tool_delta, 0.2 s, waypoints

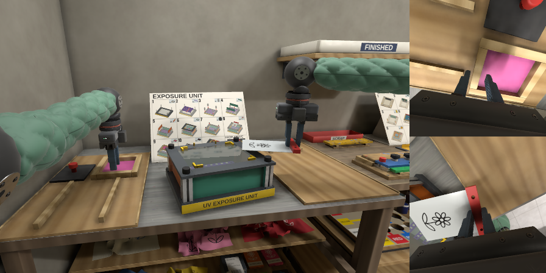R 273 211 658, 0 100 -1, 99 0 -16, 19. L -301 296 691, 0 100 1, -16 -1 99, 34. Base. Camera 353, 0 28 96, 100 0 0

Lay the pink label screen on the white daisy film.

R506454496500501461481 L500499500500500500500 B500500500
